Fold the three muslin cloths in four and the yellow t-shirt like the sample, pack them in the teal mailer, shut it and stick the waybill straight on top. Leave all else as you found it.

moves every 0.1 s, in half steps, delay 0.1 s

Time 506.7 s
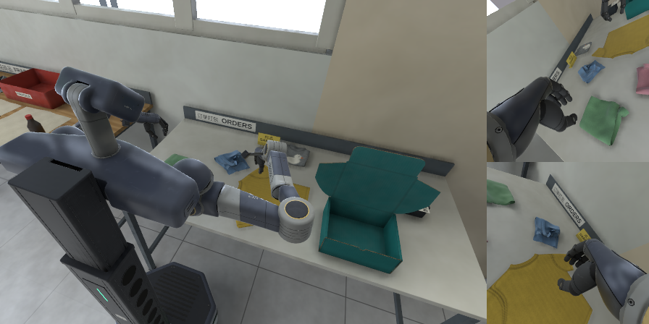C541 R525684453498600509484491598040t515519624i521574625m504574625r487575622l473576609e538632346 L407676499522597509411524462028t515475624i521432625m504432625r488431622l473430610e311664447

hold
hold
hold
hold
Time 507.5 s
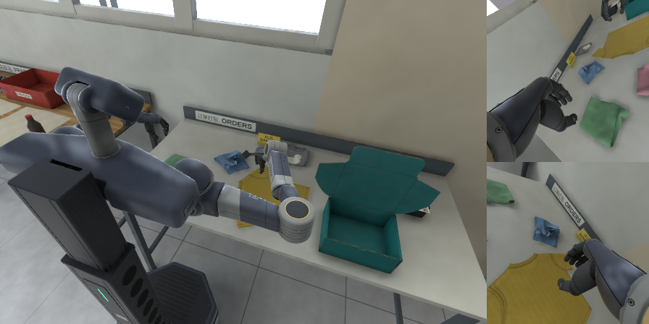C541 R525683453498600509484491598040t515519624i521574625m504574625r487575622l473576609e538632346 L406676499522597509411524462028t515475624i521432625m504432625r488431622l473430610e311664447

R504500499500498502500 L522500497498496502500
R506500499 L538500498498496502500
R508500498502498502500 L549500498498494502500
R508498498502496502500 L557502498497490505500
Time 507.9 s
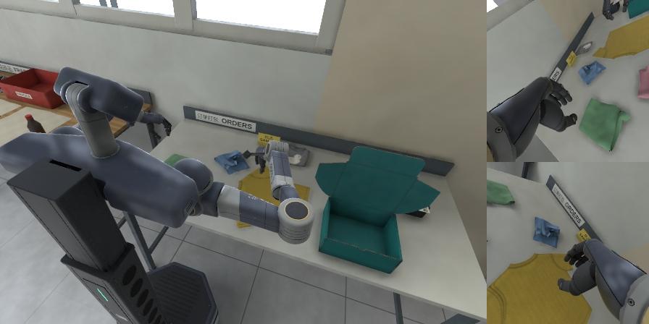C541 R525684453497600509483491598040t515519624i521574625m504574625r487575622l473576609e538634346 L412676499521597509411523459028t515475624i521432625m504432625r488431622l473430610e315661453

R510498500503496503500 L561504497497490505500e538472551
R510498500503496503500 L563506498497490505500e542474550
R510498500501496504500 L563508498499490504500e550478549
R510500498501498504500 L563510497499490504500e551482544
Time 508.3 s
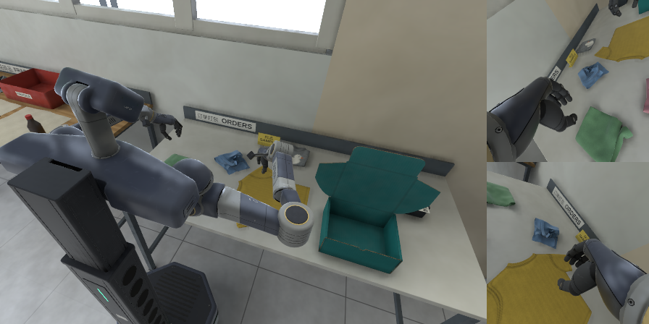C541 R528683454495599511481488597040t515519624i521574625m504574625r487575622l473576609e538637346 L426678498516598507414518452028t515475624i521432625m504432625r488431622l473430610e324656464

R508500498503496503500 L561510497497490503500e556486541
R510498500503496503500 L559512499497490503500e560488538
R510498500503496503500 L559514499497490505500
R510498500 L557516500497488505500
